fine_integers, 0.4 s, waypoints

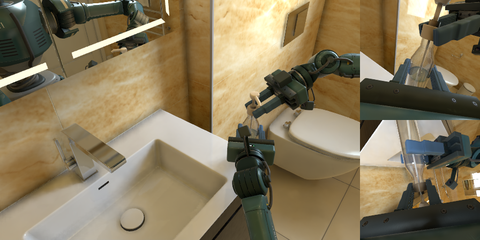R 512 -191 167, 45 79 -42, -87 49 0, 28. L 518 -196 94, 50 -86 -8, -87 -50 1, 45. Camera 242 359 583, 56 -57 -60, -74 -66 -6
51163,-19063,16728,-10394,17848,6670,2796,51828,-19608,9384,16566,-9477,15269,4450

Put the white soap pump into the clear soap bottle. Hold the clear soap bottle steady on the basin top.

51165,-19073,16169,-10393,17877,6685,0,51845,-19616,9389,16560,-9480,15274,3473
